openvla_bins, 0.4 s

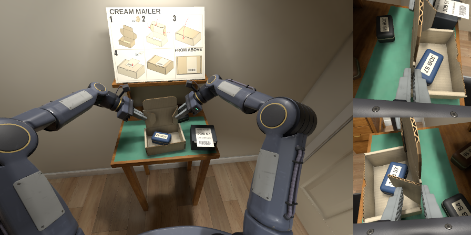R 7 -16 699, -73 54 42, -6 -67 74, 28. L -157 -1 682, 72 41 56, 19 66 -73, 4. Camera 595, 0 -75 -67

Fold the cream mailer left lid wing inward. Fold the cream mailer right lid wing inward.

131 132 122 128 125 123 17 134 126 130 128 141 140 0
